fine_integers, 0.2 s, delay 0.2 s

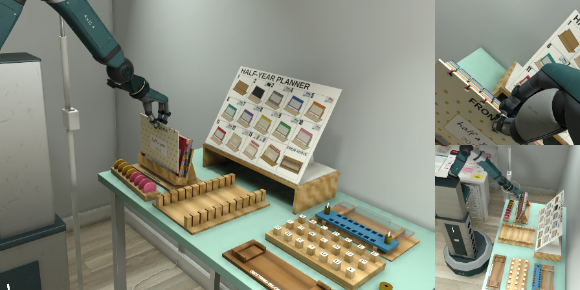R 109 -545 191, 3 -14 -99, 2 -99 14, 0, tips 16 42 124, 22 53 125, 6 53 125. Base. Camera -998 163 603, 71 -62 -34, -64 -76 5
10931,-54522,19148,30045,395,499,0,1590,4199,12382,2151,5287,12498,626,5324,12481,0,0,0

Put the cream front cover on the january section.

10968,-54808,18774,29956,256,626,0,2224,7703,10381,1869,2903,11199,478,3826,11596,29,0,2
